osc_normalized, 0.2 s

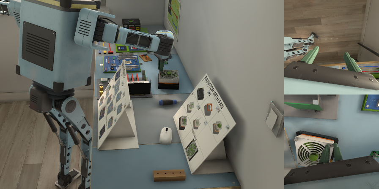R 497 -334 76, 1 0 -100, 53 85 1, 14. L 241 419 263, 0 1 -100, 91 41 1, 82. Base. Camera -1086 -1296 1021, 70 49 -53, 58 -81 2

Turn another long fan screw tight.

[-0.002, 0.001, -0.015, 0.008, 0.011, -0.479, 1.00, 0.000, 0.000, 0.000, 0.000, 0.000, 0.000, -0.49, 0.000, 0.000, 0.000]
